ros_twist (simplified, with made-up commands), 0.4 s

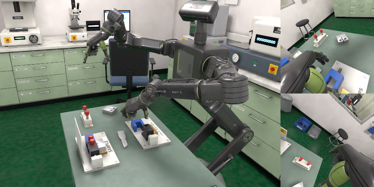R 561 -53 308, 0 0 -100, 100 0 0, 72, tips 15 -12 123, 15 105 124, 6 43 75, -10 40 66, -21 39 60. L 421 145 83, -22 -28 -93, -83 56 3, 79, tips 15 0 124, 24 -94 125, 6 -94 126, -10 -40 66, -22 -39 59. Base. Camera 729 1055 611, -31 -86 -40, -94 33 2

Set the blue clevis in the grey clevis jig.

right_twist: {linear: {x: 0.000, y: 0.000, z: 0.000}, angular: {x: 0.00, y: 0.00, z: 0.00}}
right_gripper: {position: 0.072}
right_thumb: {thumb_x: 0.000, thumb_y: 0.000, thumb_z: 0.000}
right_index: {index_x: 0.000, index_y: 0.000, index_z: 0.000}
right_middle: {middle_x: 0.000, middle_y: 0.000, middle_z: 0.000}
right_ring: {ring_x: 0.000, ring_y: 0.000, ring_z: 0.000}
right_little: {little_x: 0.000, little_y: 0.000, little_z: 0.000}
left_twist: {linear: {x: 0.017, y: -0.001, z: 0.001}, angular: {x: -0.26, y: 0.22, z: -0.59}}
left_gripper: {position: 0.079}
left_thumb: {thumb_x: 0.000, thumb_y: 0.000, thumb_z: 0.000}
left_index: {index_x: 0.000, index_y: 0.000, index_z: 0.000}
left_middle: {middle_x: 0.000, middle_y: 0.000, middle_z: 0.000}
left_ring: {ring_x: 0.000, ring_y: 0.000, ring_z: 0.000}
left_little: {little_x: 0.000, little_y: 0.000, little_z: 0.000}
cmd_vel: {linear: {x: 0.000, y: 0.000}, angular: {z: 0.000}}
